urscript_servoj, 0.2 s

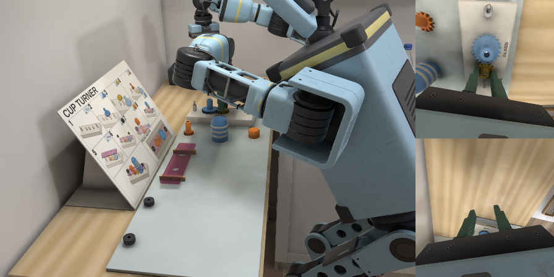R joints 134 23 -85 50 -87 106 -111, 656 -241 1039, 0 1 -100, -65 -76 -1, 40. L joints 132 -1 -98 80 102 -85 87, 485 -77 913, 1 1 -100, 13 -99 -1, 25. Torso joints 354. Base. Camera -178 1049 1452, 49 -75 -45, -85 -53 -5
servoj([2.3417, 0.4039, -1.4797, 0.8790, -1.5125, 1.8446, -1.9362]) # right
rq_move(162) # right
servoj([2.3041, -0.0140, -1.7054, 1.4046, 1.7762, -1.4749, 1.5219]) # left
rq_move(196) # left
set_torso([0.354])
set_base([0.000, 0.000, 0.0000])

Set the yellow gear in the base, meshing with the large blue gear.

servoj([2.3045, -0.0161, -1.7058, 1.4017, 1.7774, -1.4775, 1.5207]) # left
rq_move(182) # left
